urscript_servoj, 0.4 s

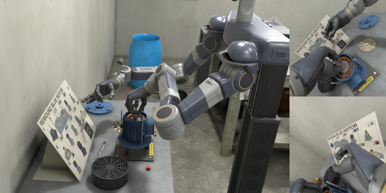R joints 41 42 -62 67 114 -51 1, 576 -47 238, -20 96 -21, 98 20 -1, 22, tips 15 26 124, 21 63 125, 4 64 125, -18 145 98, -39 124 84. L joints 25 64 -90 113 29 -85 69, 434 0 202, 3 -1 -100, -97 26 -3, 10, tips 14 -34 124, 24 -60 125, 6 -58 124, -9 -41 58, -21 -40 52. Torso joints 660. Base. Camera 413 1313 898, -1 -90 -43, -100 -2 5
servoj([0.7159, 0.7390, -1.0836, 1.1700, 1.9883, -0.8985, 0.0147]) # right
rq_move(196) # right
set_thumb([0.015, 0.026, 0.124]) # right
set_index([0.021, 0.063, 0.125]) # right
set_middle([0.004, 0.064, 0.125]) # right
set_ring([-0.018, 0.145, 0.098]) # right
set_little([-0.039, 0.124, 0.084]) # right
servoj([0.4323, 1.1195, -1.5773, 1.9642, 0.5111, -1.4921, 1.2087]) # left
rq_move(229) # left
set_thumb([0.014, -0.034, 0.124]) # left
set_index([0.024, -0.060, 0.125]) # left
set_middle([0.006, -0.058, 0.124]) # left
set_ring([-0.009, -0.041, 0.058]) # left
set_little([-0.021, -0.040, 0.052]) # left
set_torso([0.660])
set_base([0.000, 0.000, 0.0000])

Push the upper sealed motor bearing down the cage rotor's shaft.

servoj([0.7199, 0.7385, -1.0858, 1.1766, 1.9858, -0.8974, 0.0187]) # right
rq_move(195) # right
set_thumb([0.015, 0.026, 0.125]) # right
set_index([0.021, 0.064, 0.125]) # right
set_middle([0.005, 0.064, 0.125]) # right
set_little([-0.039, 0.125, 0.083]) # right
servoj([0.3995, 1.1992, -1.4700, 1.9942, 0.6196, -1.5754, 1.1967]) # left
rq_move(183) # left
set_thumb([0.015, -0.026, 0.125]) # left
set_index([0.024, -0.067, 0.126]) # left
set_middle([0.006, -0.068, 0.126]) # left
set_ring([-0.010, -0.041, 0.064]) # left
set_little([-0.021, -0.039, 0.058]) # left
set_base([0.000, 0.000, -0.0001])
